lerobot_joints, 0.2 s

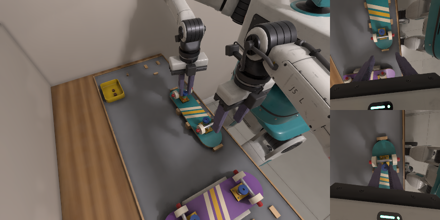R joints 108 40 -104 128 -81 80 4, 332 -131 91, 0 0 -100, -99 14 0, 23. L joints 100 35 -78 127 108 -99 10, 306 105 173, 0 0 -100, -100 -10 0, 70. Torso joints 305. Base. Camera 564 297 588, -19 -58 -79, -94 34 -2
{"right_j1.pos": 107.6, "right_j2.pos": 39.6, "right_j3.pos": -104.2, "right_j4.pos": 127.9, "right_j5.pos": -81.0, "right_j6.pos": 79.7, "right_j7.pos": 3.8, "right_grip.pos": 18, "left_j1.pos": 100.4, "left_j2.pos": 34.7, "left_j3.pos": -78.3, "left_j4.pos": 127.2, "left_j5.pos": 107.5, "left_j6.pos": -98.5, "left_j7.pos": 10.2, "left_grip.pos": 55, "t1.pos": 304.7, "forward.pos": 0.0, "left.pos": 0.0, "turn_left.pos": 0.0}

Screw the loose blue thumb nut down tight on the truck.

{"right_j1.pos": 108.3, "right_j2.pos": 39.5, "right_j3.pos": -104.9, "right_j4.pos": 128.3, "right_j5.pos": -81.1, "right_j6.pos": 79.3, "right_j7.pos": 32.0, "right_grip.pos": 0, "left_j1.pos": 100.4, "left_j2.pos": 34.7, "left_j3.pos": -78.4, "left_j4.pos": 127.3, "left_j5.pos": 107.5, "left_j6.pos": -98.5, "left_j7.pos": 10.3, "left_grip.pos": 55, "t1.pos": 304.6, "forward.pos": 0.0, "left.pos": 0.1, "turn_left.pos": 0.0}
